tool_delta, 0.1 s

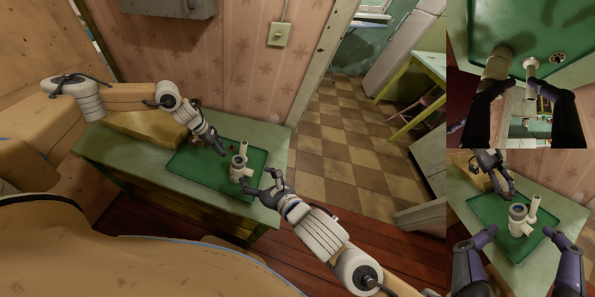R 106 434 245, -32 50 81, 92 -4 38, 79, tips 0 -48 146, 0 47 146. L 4 492 399, 54 84 2, -17 9 98, 19, tips 0 20 143, 0 -16 143. Base. Head 21 50. Camera 625, 0 77 64, 100 0 0

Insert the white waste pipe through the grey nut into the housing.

R503488496496493507500t500500500i500500500 L508512505505485446519t500509503i500488504 B500500500
